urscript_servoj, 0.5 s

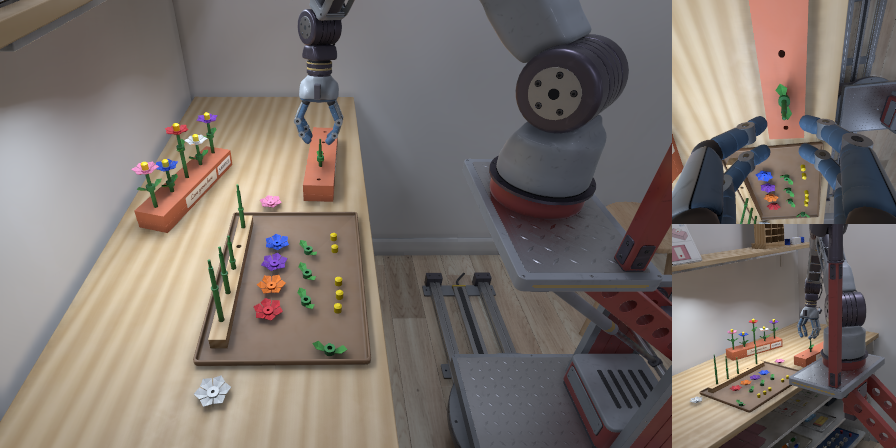R joints 45 44 104 12 39 130, 607 -354 145, 1 16 -99, -100 8 0, 35, tips 18 -26 146, 18 25 147, -18 25 146, -18 -25 146. Torso joints 531. Base. Camera 579 683 658, -1 -80 -60, -100 1 1
servoj([0.7881, 0.7666, 1.8097, 0.2013, 0.6831, 2.2671])
rq_move(184)
set_thumb([0.018, -0.026, 0.146])
set_index([0.018, 0.025, 0.147])
set_middle([-0.018, 0.025, 0.146])
set_ring([-0.018, -0.025, 0.146])
set_torso([0.531])
set_base([0.000, 0.000, 0.0000])

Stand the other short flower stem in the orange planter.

servoj([0.6863, 0.7157, 1.8352, 0.1648, 0.7268, 2.1320])
rq_move(180)
set_index([0.018, 0.026, 0.147])
set_middle([-0.018, 0.026, 0.146])
set_ring([-0.018, -0.026, 0.146])
